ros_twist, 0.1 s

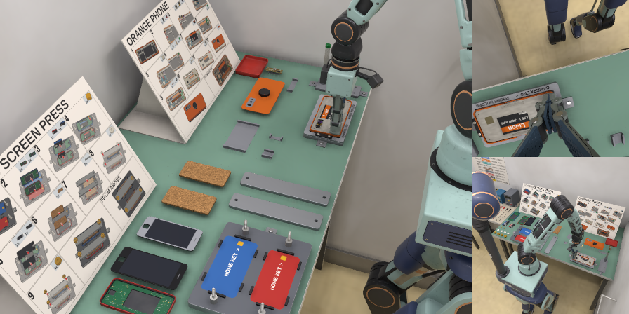R 328 -219 40, -2 -1 -100, -1 100 -1, 0. Base. Camera 178 984 933, 25 -72 -64, -94 -34 2

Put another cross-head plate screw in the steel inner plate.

twist: {linear: {x: 0.006, y: -0.022, z: 0.083}, angular: {x: 0.00, y: -0.03, z: 0.01}}
gripper: {position: 0.015}
cmd_vel: {linear: {x: 0.000, y: 0.000}, angular: {z: 0.00}}
